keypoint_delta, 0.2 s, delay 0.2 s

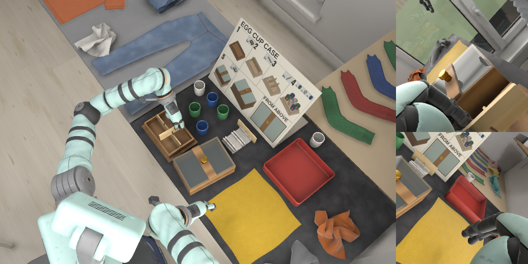R -9 1030 219, 0 100 0, 89 0 46, 81, tips 13 -10 103, 18 89 104, 3 90 105. L -86 1127 566, 5 100 -6, -60 8 80, 0, tips 13 -33 104, 18 -44 105, 3 -45 105. Base. Camera 1228, 0 90 43, 100 0 0

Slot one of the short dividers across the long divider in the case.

R500500500500500500500500500 L500504501500499498501499498t504475488i497518491m501508496
